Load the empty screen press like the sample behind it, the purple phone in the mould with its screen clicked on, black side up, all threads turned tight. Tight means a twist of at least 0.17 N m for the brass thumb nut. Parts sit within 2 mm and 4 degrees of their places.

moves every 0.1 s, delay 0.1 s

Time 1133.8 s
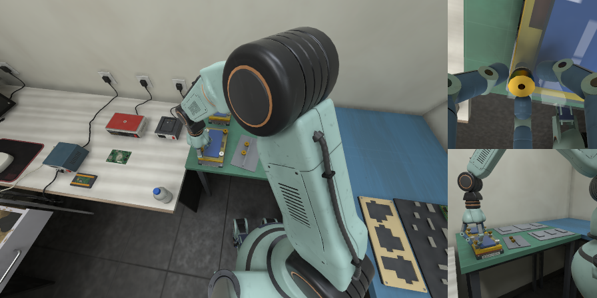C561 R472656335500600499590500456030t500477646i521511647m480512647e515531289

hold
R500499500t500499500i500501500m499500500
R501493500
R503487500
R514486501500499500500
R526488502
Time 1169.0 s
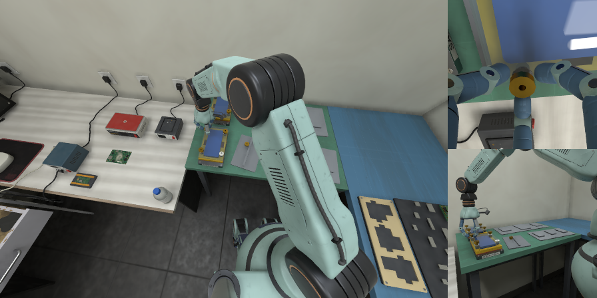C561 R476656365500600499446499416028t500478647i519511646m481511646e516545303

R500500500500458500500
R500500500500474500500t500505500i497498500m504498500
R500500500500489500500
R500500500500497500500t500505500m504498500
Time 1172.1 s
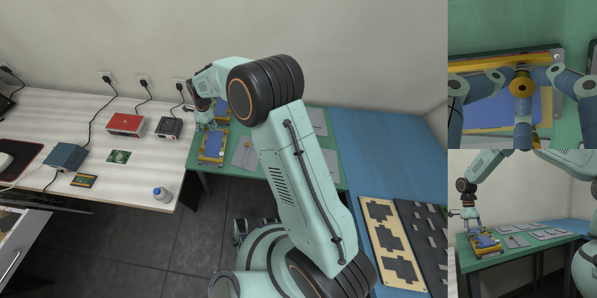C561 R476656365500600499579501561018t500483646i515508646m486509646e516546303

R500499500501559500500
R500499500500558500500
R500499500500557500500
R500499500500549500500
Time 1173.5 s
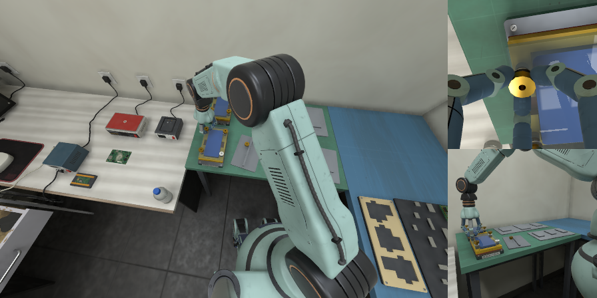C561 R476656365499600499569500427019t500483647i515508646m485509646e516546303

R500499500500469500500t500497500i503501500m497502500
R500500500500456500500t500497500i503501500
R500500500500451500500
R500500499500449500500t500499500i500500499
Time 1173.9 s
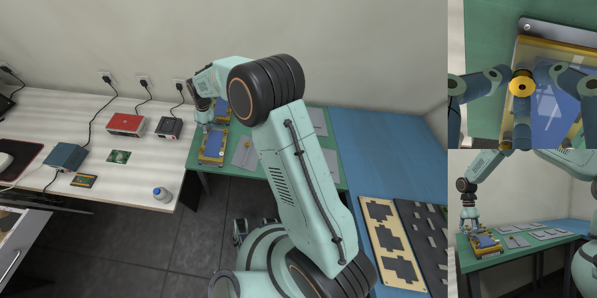C561 R476656365500600499596500471025t500479647i518510646m482510646e516546303

R500500499500449500500t500499500i500500501
R500500500500449500500
R500500500500449500500i501500501
R500500500500452500500
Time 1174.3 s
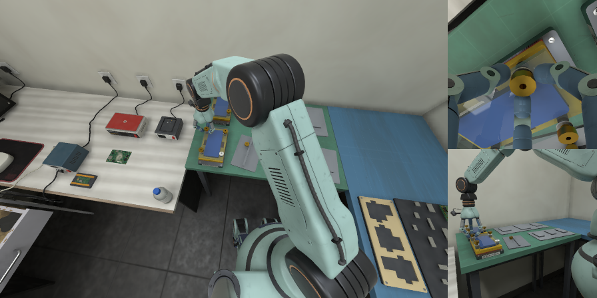C561 R476656365500600499593501537027t500478647i518510647m482511646e516545303

R500500500500462500500i501501500m499500500
R500500500500476500500
R500500500500488500500
hold
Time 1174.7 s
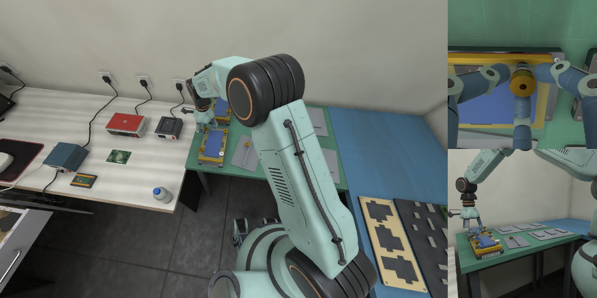C561 R476656365500600499559501581028t500478647i519511647m481511646e516545303

hold
Rt500505500i495497500m504498500
hold
Rt500505500
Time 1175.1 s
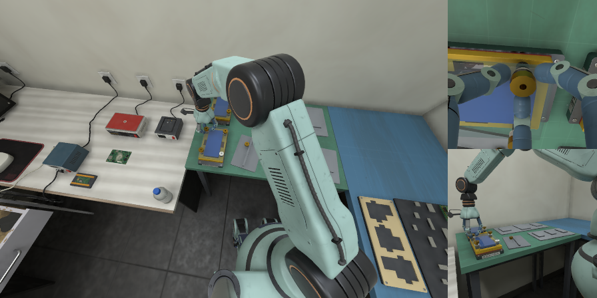C561 R476656365500600499556501583024t500480647i518510647m482510646e516545303

Rt500501500i500500499m504498500
Rt500504498i493496497m505497498
Rt500511494i484491491m513492492
R500501500500501500500t500514493i481489489m516491490
R500500500500508500500t500513494i482490490m515491491
R500499500500517500500i484490491
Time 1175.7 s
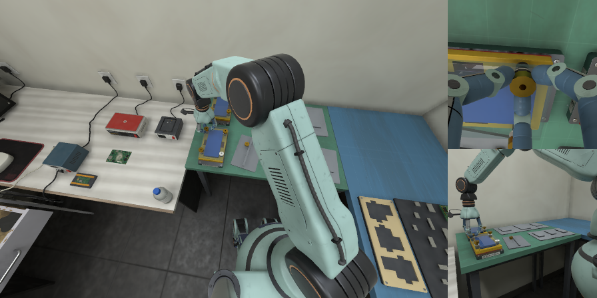C561 R476656365500600499558501581018t500483646i515509646m485509646e516545303

R500500500500528500500
R500500500500538500500
R500499500500543500500
R500500500500542500500t500514493i481489489m516489490
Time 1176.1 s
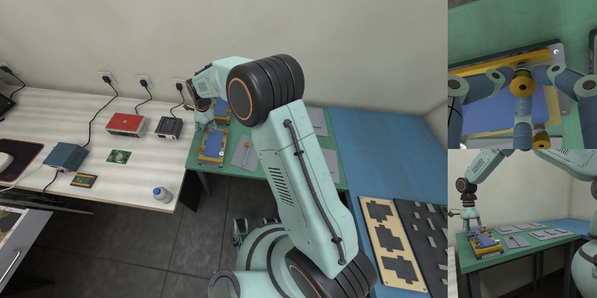C561 R476656365500600499589501546018t500483646i515509646m486509646e516546303

R500500500500534500500t500516492i479488488m518488489
R500499500500523500500t500514493i481489489m516489490
R500499500500511500500t500512494i484490491m513490492
hold
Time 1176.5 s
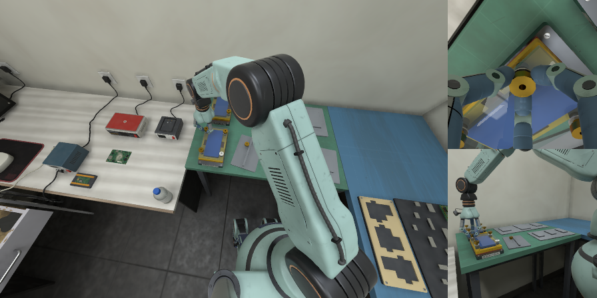C561 R476656365500600499600500506018t500483646i515509646m486509646e516546303

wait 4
R500499500
hold
hold
R500499500500494500500t500507497i492495496m507495496
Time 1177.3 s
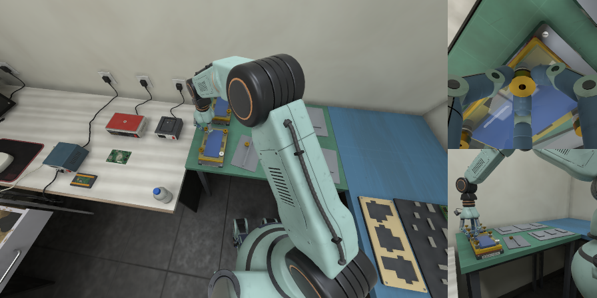C561 R477656365500600499600500503018t500483646i515509646m486509646e516546303

R500499500500485500500t500501500i499500500m501500500
R500499500500470500500t500498500i502501500m498501500
R500499500500459500500t500497500i503501500m498502500
R500500500500464500500
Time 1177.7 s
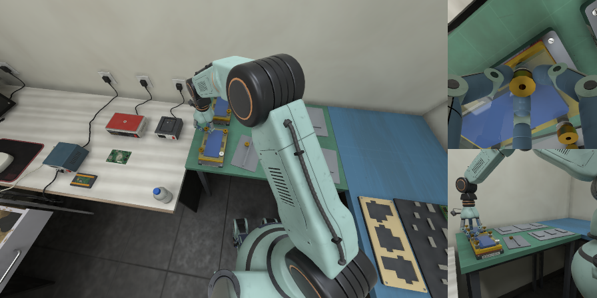C561 R476656365500600499590501543023t500480647i517510647m483509646e516545303

R500500499500476500500
R500500499500488500500
R500500500t500499500
Rm499500500
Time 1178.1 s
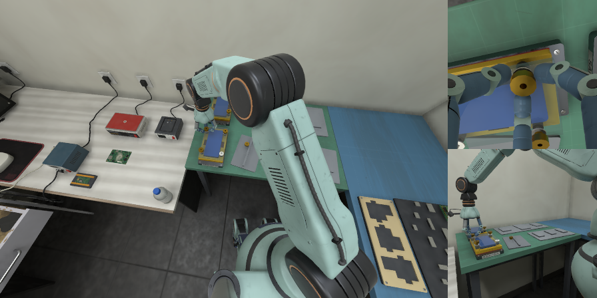C561 R476656365500600499578501562025t500479646i518511647m483510646e516545303

Rt500505500i496498500m503498501
Rt500505500
Rt500505500i495497500
Rt500501499i499499499m502499499
Rt500508497i490494495m510494495
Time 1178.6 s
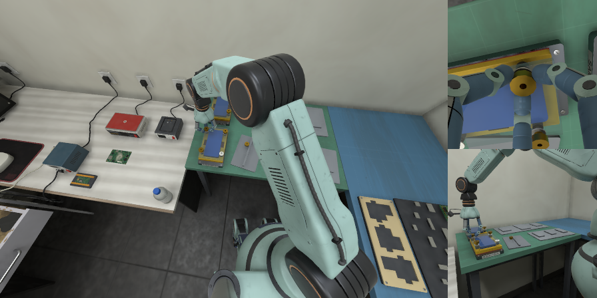C561 R476656365500600499579501562019t500483647i516509647m485509647e516545303

Rt500514493i482490489m518489489
R500500500500501500500t500519490i477487485m523487485
R500500500500508500500
R500499500500517500500
R500499501500530500500t500517491
R500499501500540500500m521488487
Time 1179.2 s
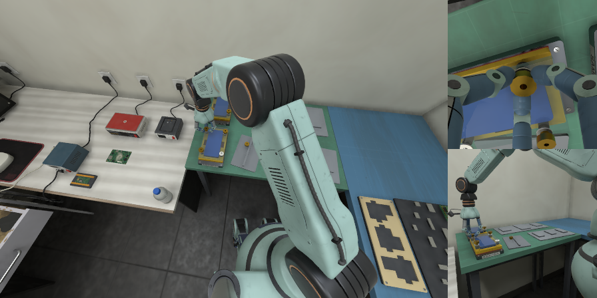C561 R476656365500600499589501546018t500484646i515509646m486508646e516545303

R500499500500534500500
R501499500500523500500
R501499500500511500500
hold
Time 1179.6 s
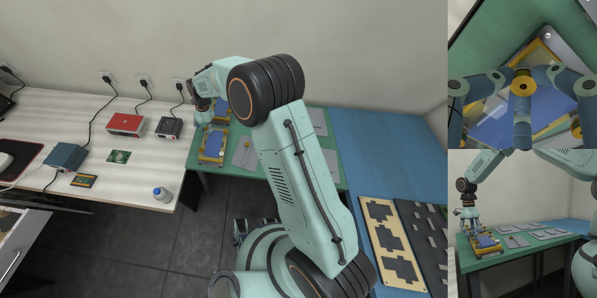C561 R476656365499600499600501504017t500484646i516508646m486508646e516545303

hold
R500499501500508500500
R500499501500517500500
R501499500500524500500
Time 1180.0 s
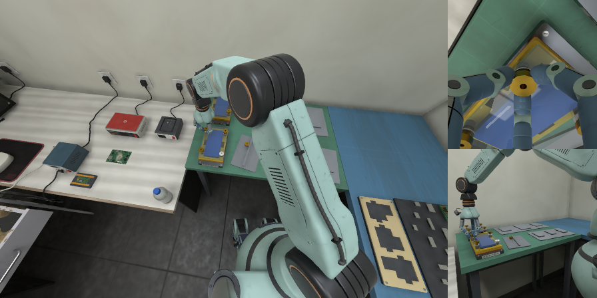C561 R476656365499600499600501495017t500484646i516508646m486508646e516546303

R501499500500530499500
R501499501500532499500
R501499501501531500500
R501499500501527500500
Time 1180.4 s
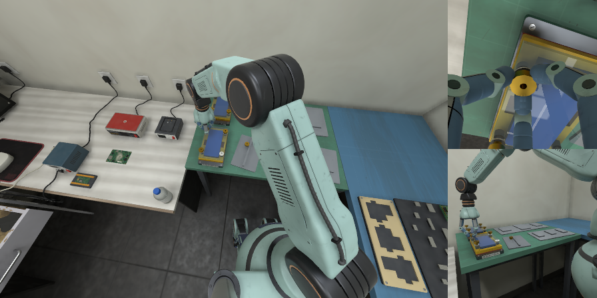C561 R476656365500600499591500458018t500483646i516507646m487509646e516546303

R501499500500520500500i476491486m519486487
R501499500500512500500i475493486m518484487
hold
Ri475496487m517482487
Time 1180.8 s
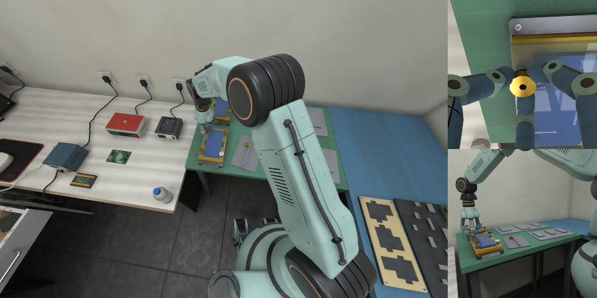C561 R476656365500600500574500433017t500484646i516504646m488511646e516545303

hold
R501499500500499500500t500513494i482494491m513486491
R501499500500493500500t500505498i493499497m505495497
R500499499500484500500t500499500i501501500m499501500
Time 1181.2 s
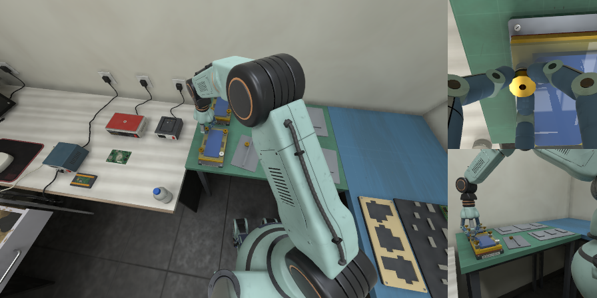C561 R476656365500600500574500433017t500483646i516504646m488511646e516545303

R500499499500467500500t500497500i503502500m498502500
R500500500500451500500t500497500i503501500m498502500
R500500500500444500500
R500500500500442500500
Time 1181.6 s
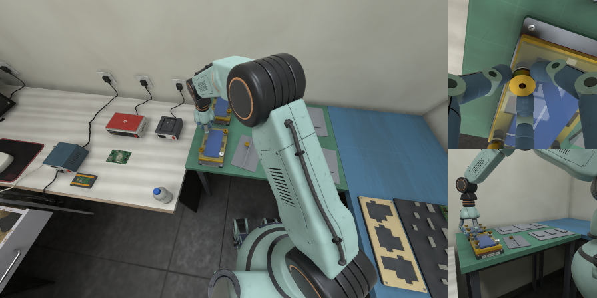C561 R476656365499600500599500484024t500480647i519506646m485513646e516545303

R500500500500442500500i500501500m499500500
R500500500500444500500i500503500m498499500
R500500500500459500500t500499500i499504500m497498500
R500500500500475500500t500505500i495501500m502495500
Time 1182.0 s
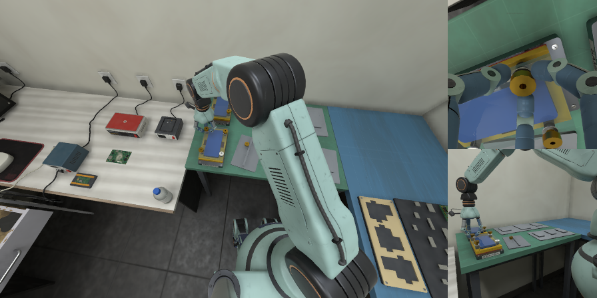C561 R476656365499600500578501562026t500479647i520508646m483513646e516545303

R500500500500488500500
Rt500505500
Rt500501499i499500499m501499499
Rt500508496i490495495m509495495
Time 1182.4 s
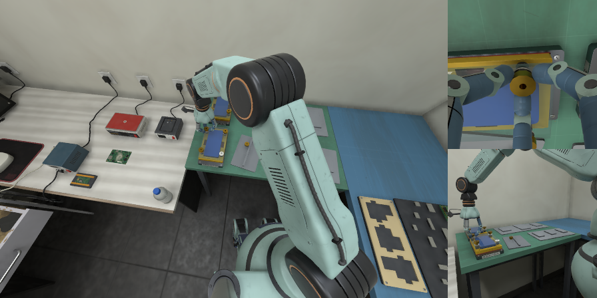C561 R476656365499600500567501574022t500482647i517509647m484510647e516545303

Rt500514493i482490490m518490490
R500500500500501500500t500518490i477487486m522487486
R500499500500507500500
R500499500500517500500t500517491
R500499500500532500500i478489487
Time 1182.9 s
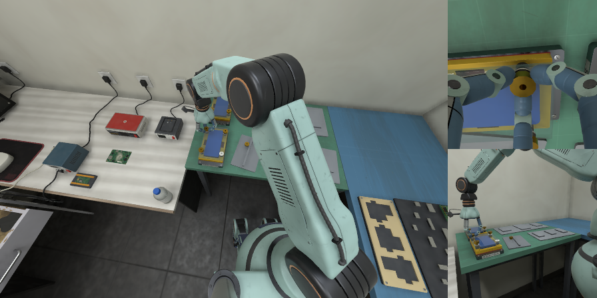C561 R476656365499600499573501568018t500484646i516508646m486510646e516545303

R500499500500544500500
R500499500500550500500m517484487
R500499501500549500500i476492486m516482487
R500499501500538500500i475494486m514481488
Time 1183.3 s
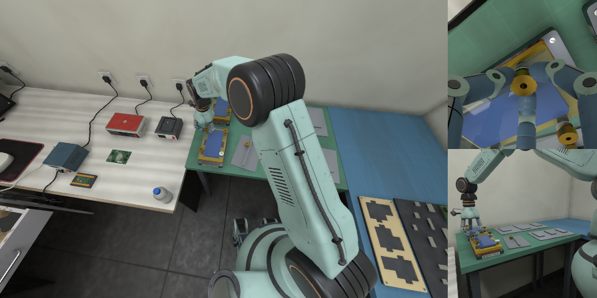C561 R476656365500600499598501519018t500484646i518505646m490513645e516545303

R500499501500525500500i474495486m513479488
R501499501500513500500
Ri473497487m513478488
hold
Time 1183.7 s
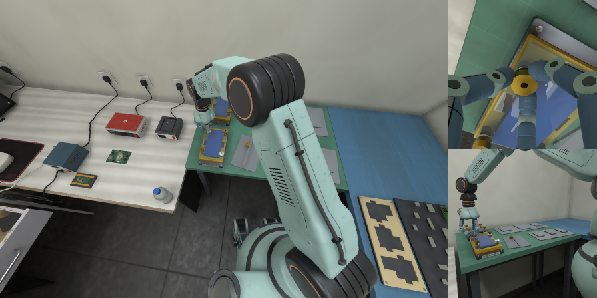C561 R476656365499600499598501479018t500484646i519504646m489512645e516545303

Ri472498486m516484488
Rt500513494i480495490m513489492
Rt500504498i492499497m504496497
Rt500499500i501500500m499501500
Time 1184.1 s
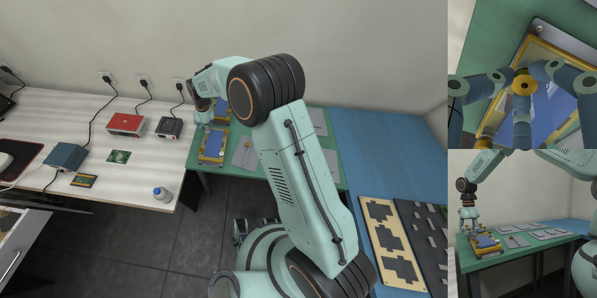C561 R476656365499600499598500479018t500484646i519504646m487507645e516545303

Rt500497500i502502500m497502500
Rt500497500i503503500m497502500
hold
Rt500499499i501501500
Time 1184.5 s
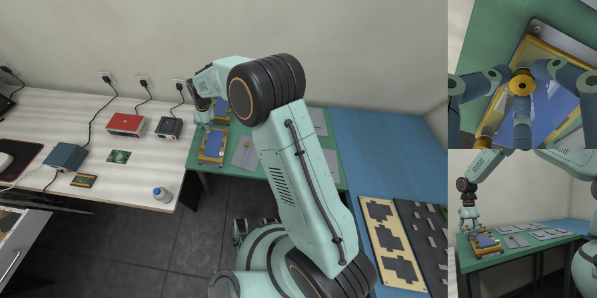C561 R476656365499600499598500478025t500480646i521506646m483509646e516545303

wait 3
Ri499501500m499501500
Rt500499501i499503501m498501501
Rt500498501i499504501
R500501500m498501501
Ri499502500
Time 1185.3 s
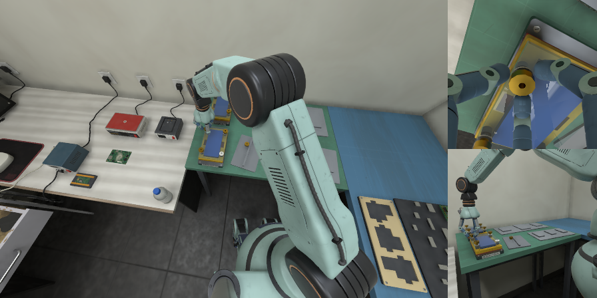C561 R477656365499600499598500479029t500478646i521510647m481511646e516545303

hold
Ri499501500
hold
R500495500t500499500i501501500m499501500
R501488500i501501500
R508483497
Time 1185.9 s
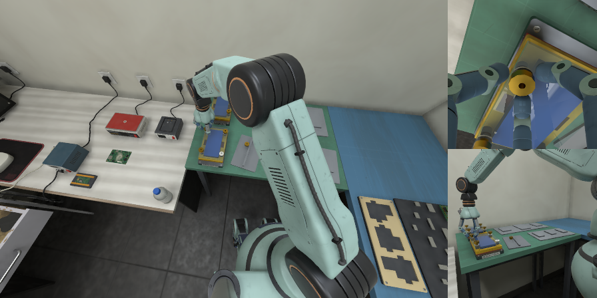C561 R477654365499600499598500479030t500477646i520511647m480511647e516544302

R519481494500502500500
R532485490500504500500
R544493487500504499500
R551500485500504499500
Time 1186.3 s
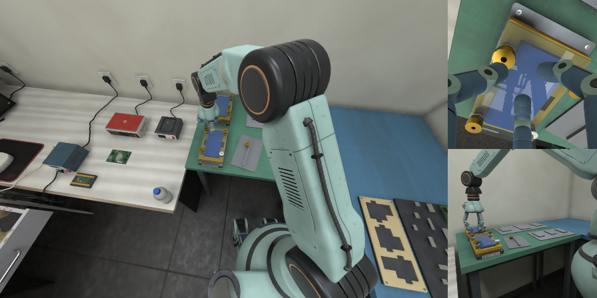C561 R487648362499600500597501475031t500476646i521512647m480512647e524535298

R551505485499504500500
R551510485499505500500
R551514485500504499500
R548516486500504499500
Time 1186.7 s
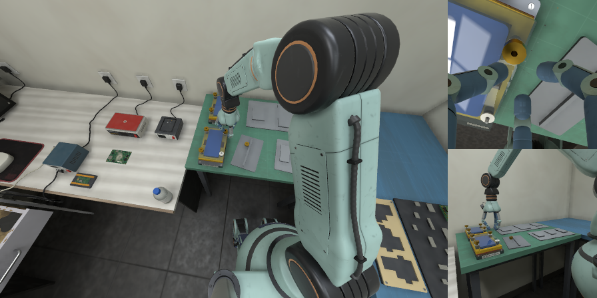C561 R510651356499600499595500468032t500476646i521512647m480512647e534528295

R542518487
R531518490500502500500
R519516494
R509511498
